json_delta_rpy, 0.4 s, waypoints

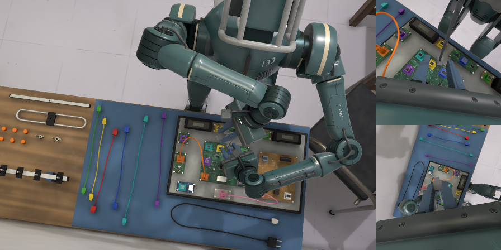R 367 -43 427, 25 -42 -87, -86 -51 0, 17. L 354 3 118, -60 -38 -71, -47 88 -7, 34. Base. Camera 565 -121 1420, -21 -2 -98, -15 99 1

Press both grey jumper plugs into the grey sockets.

{"right": {"position": {"x": 0.2, "y": -0.2, "z": -0.3}, "rotation": {"roll": -0.4, "pitch": 0.4, "yaw": 0.3}, "grip": 0.00}, "left": {"position": {"x": -1.0, "y": 0.2, "z": 0.9}, "grip": 0.01}, "base": {"forward": -0.7, "left": -0.2, "turn_left": 0.0}}
